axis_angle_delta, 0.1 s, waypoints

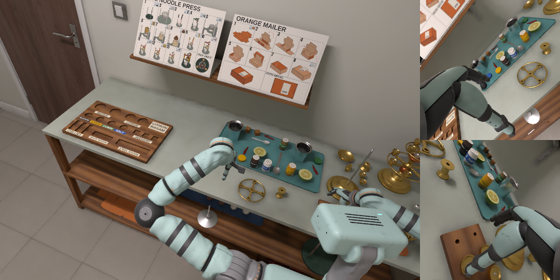R 598 -95 92, 0 0 -100, 87 50 0, 81, tips 13 -10 103, 18 89 104, 3 90 105. L 452 366 260, -2 -2 -100, -100 5 2, 81, tips 13 10 103, 18 -89 104, 3 -90 105. Base. Camera -215 277 1056, 69 18 -70, 34 -94 9

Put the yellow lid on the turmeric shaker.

right position: 0.0 0.0 0.0; rotation: 0.09 -0.91 0.41 0.8; thumb: 0.0 0.0 0.0; index: 0.0 0.0 0.0; middle: 0.0 0.0 0.0
left position: 3.7 -2.4 -5.3; rotation: -0.31 0.12 -0.95 9.9
